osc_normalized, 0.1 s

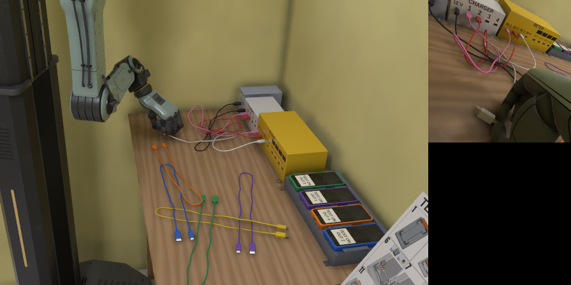R 207 332 5, 2 10 -100, 96 -27 -1, 1, tips 22 42 129, 24 70 131, 8 52 90, -13 48 80. Base. Camera 520 -1156 830, -8 87 -49, 99 12 5

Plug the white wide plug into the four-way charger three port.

[0.002, 0.001, -0.004, 0.000, 0.000, 0.000, 0.99, 0.000, 0.000, 0.000, 0.000, 0.000, 0.000, 0.000, 0.000, 0.000, 0.000, 0.000, 0.000, 0.000, 0.000, 0.000]
